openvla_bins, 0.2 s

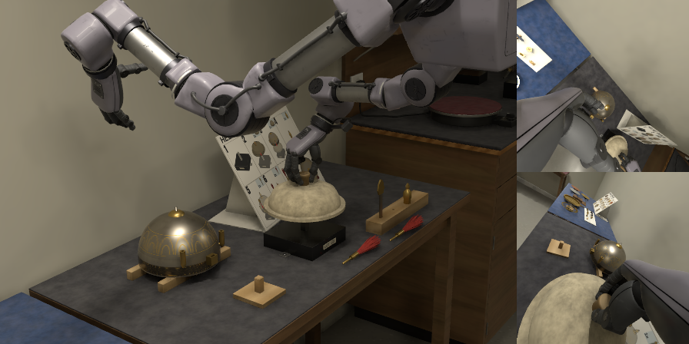R 120 18 2020, 4 94 34, -93 16 -33, 16, tips 16 29 124, 22 59 126, 5 62 125, -12 43 56, -28 40 51. L -265 -169 1608, 56 -2 83, 46 -83 -33, 96, tips 15 12 123, 26 -105 124, 5 -106 125, -16 -106 122, -40 -102 103. Base. Camera 1674, -3 -94 -34

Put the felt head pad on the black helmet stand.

128 129 128 127 128 128 9 124 101 142 130 145 136 128 143 136 128 128 128 128 128 128 128 128 128 128 128 128 255 128 128 128 128 128 128 128 128 128 128 128 128 128 128 128 128 128 128
